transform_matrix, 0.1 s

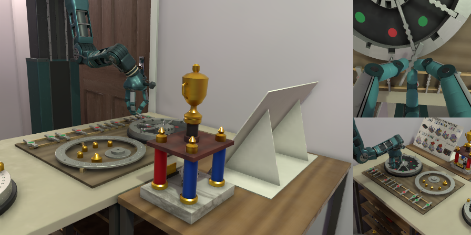R 457 5 89, 0 0 -100, -48 -88 0, 8, tips 0 -15 153, 10 6 153, -10 6 153. Base. Camera 1260 -828 353, -56 79 -24, 81 59 5
matrix: 0.875 -0.484 -0.004 0.457 -0.484 -0.875 0.001 0.005 -0.004 0.001 -1.000 0.089; gripper: 0.008; thumb: 0.000 -0.015 0.153; index: 0.010 0.006 0.153; middle: -0.010 0.006 0.153
base: 0.000 0.000 0.000

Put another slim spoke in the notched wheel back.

matrix: 0.683 -0.730 0.003 0.517 -0.730 -0.683 -0.003 -0.009 0.004 0.000 -1.000 0.090; gripper: 0.000; thumb: 0.000 -0.009 0.151; index: 0.008 0.003 0.151; middle: -0.008 0.003 0.152
